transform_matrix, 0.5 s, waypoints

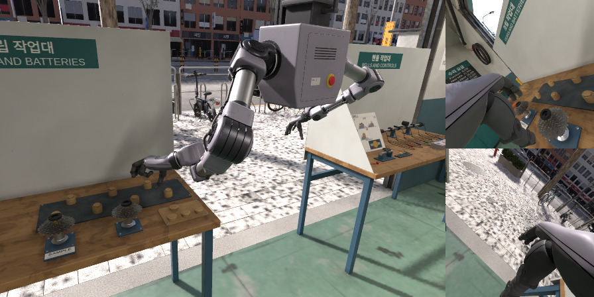R 371 -510 202, 0 0 -100, 100 0 0, 96, tips 15 -12 123, 26 105 124, 5 106 125, -16 106 122, -40 102 103. L 262 501 221, 32 37 -87, -63 -60 -49, 75, tips 15 -2 124, 25 -92 125, 5 -92 125, -11 -40 66, -27 -38 59. Base. Camera -620 846 666, 74 -59 -33, -62 -79 3
right matrix: 0.000 1.000 0.000 0.371 1.000 0.000 -0.001 -0.510 -0.001 0.000 -1.000 0.202; gripper: 0.096; thumb: 0.015 -0.012 0.123; index: 0.026 0.105 0.124; middle: 0.005 0.106 0.125; ring: -0.016 0.106 0.122; little: -0.040 0.102 0.103
left matrix: 0.706 -0.631 0.320 0.262 -0.707 -0.604 0.369 0.501 -0.039 -0.487 -0.873 0.221; gripper: 0.075; thumb: 0.015 -0.002 0.124; index: 0.025 -0.092 0.125; middle: 0.005 -0.092 0.125; ring: -0.011 -0.040 0.066; little: -0.027 -0.038 0.059
base: 0.000 0.000 0.000

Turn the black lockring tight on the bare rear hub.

right matrix: 0.000 1.000 0.000 0.371 1.000 0.000 0.000 -0.510 0.000 0.000 -1.000 0.202
left matrix: 0.843 -0.369 0.392 0.240 -0.533 -0.675 0.510 0.485 0.077 -0.639 -0.766 0.248; ring: -0.012 -0.040 0.066
